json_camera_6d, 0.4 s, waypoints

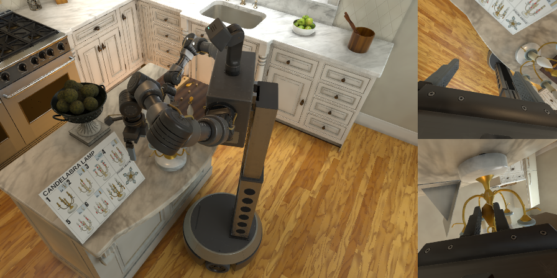R -217 -92 1748, 9 89 -45, 99 -5 9, 25. L -267 25 1204, -4 69 73, 15 -71 68, 110. Base. Camera 1341, 4 -69 -73
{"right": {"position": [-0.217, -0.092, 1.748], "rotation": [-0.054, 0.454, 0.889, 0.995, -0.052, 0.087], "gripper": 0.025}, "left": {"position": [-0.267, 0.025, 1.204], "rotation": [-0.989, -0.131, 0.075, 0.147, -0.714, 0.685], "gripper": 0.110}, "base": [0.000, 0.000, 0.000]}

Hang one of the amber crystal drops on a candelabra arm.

{"right": {"position": [-0.217, -0.092, 1.749], "rotation": [-0.054, 0.453, 0.890, 0.995, -0.052, 0.087], "gripper": 0.042}, "left": {"position": [-0.266, 0.025, 1.204], "rotation": [-0.988, -0.131, 0.075, 0.147, -0.714, 0.685], "gripper": 0.110}, "base": [0.000, 0.000, 0.000]}
